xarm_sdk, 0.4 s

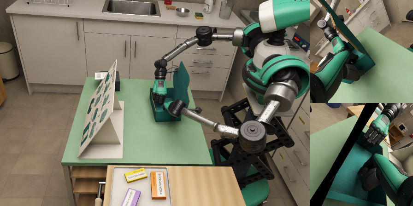R 521 -25 817, -1 1 -100, -10 99 1, 0, tips 21 44 80, 18 45 123, 6 44 74, -10 40 66, -22 39 59. L 458 111 834, 3 -19 -98, -8 98 -19, 3, tips 16 -45 121, 21 -64 125, 4 -63 125, -12 -62 121, -28 -63 110. Base. Camera 572 1133 1683, -1 -80 -60, -99 -5 9
right.set_servo_cartesian([520.8, -24.7, 817.3, 179.3, -0.3, -174.1])
right.set_gripper_position(0)
right.move_thumb(21.4, 44.2, 80.2)
right.move_index(17.7, 44.9, 123.4)
right.move_middle(6.2, 43.6, 74.1)
right.move_ring(-10.2, 39.8, 66.0)
right.move_little(-22.3, 38.7, 59.5)
left.set_servo_cartesian([458.4, 110.9, 834.0, -169.1, 0.6, -175.0])
left.set_gripper_position(29)
left.move_thumb(15.7, -45.3, 121.4)
left.move_index(20.9, -64.3, 125.1)
left.move_middle(3.6, -62.9, 124.5)
left.move_ring(-12.2, -61.9, 121.2)
left.move_little(-27.8, -62.8, 109.7)
base.move(0.0, 0.0, 0.0)

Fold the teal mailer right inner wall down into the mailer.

right.set_servo_cartesian([520.4, -27.1, 809.4, 179.7, -0.5, -174.0])
right.move_thumb(21.6, 44.9, 80.7)
right.move_index(16.7, 47.1, 124.1)
right.move_middle(6.2, 43.6, 74.0)
right.move_ring(-10.3, 39.8, 65.9)
right.move_little(-22.4, 38.7, 59.2)
left.set_servo_cartesian([458.1, 110.8, 835.5, -171.9, 0.2, -175.0])
left.set_gripper_position(0)
left.move_thumb(18.0, -63.3, 112.6)
left.move_index(20.2, -47.5, 118.8)
left.move_middle(4.1, -54.1, 120.6)
left.move_ring(-11.7, -58.1, 120.0)
left.move_little(-27.7, -62.1, 109.6)
